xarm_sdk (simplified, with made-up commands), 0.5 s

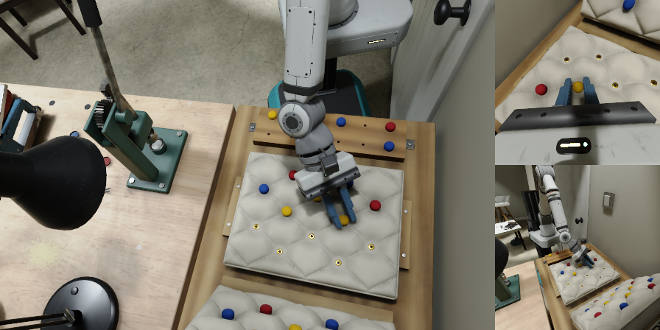R 680 -85 23, 71 24 -66, 32 -95 0, 20. Camera 888 -179 738, -44 -11 -89, 9 98 -16
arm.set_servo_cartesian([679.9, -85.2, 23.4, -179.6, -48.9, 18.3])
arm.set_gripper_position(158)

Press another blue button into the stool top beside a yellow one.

arm.set_servo_cartesian([679.5, -85.2, 27.8, -179.5, -48.1, 17.9])
arm.set_gripper_position(274)
